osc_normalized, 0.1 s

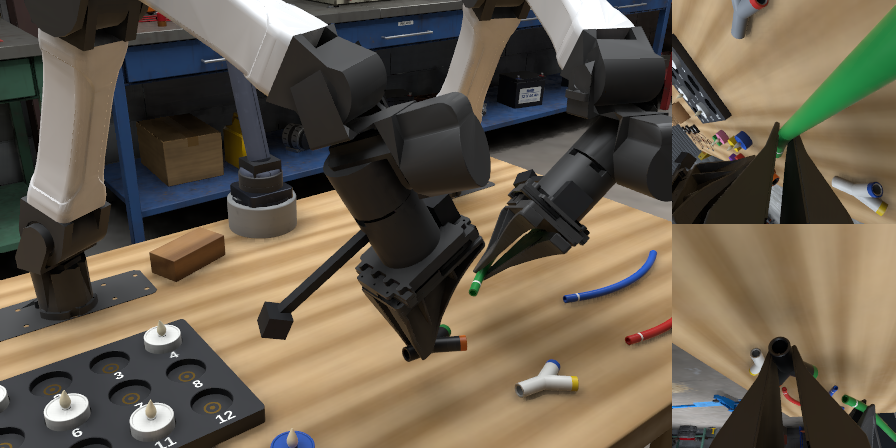R 422 -79 60, 14 48 -86, -99 10 -11, 13. L 365 71 66, -18 -70 -69, 68 42 -60, 8. Camera 795 -438 421, -74 53 -42, 58 81 0

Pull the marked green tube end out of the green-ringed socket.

[-0.001, 0.028, -0.079, -0.010, 0.065, 0.010, 0.92, 0.025, 0.009, -0.038, -0.044, -0.049, -0.004, 1.00]
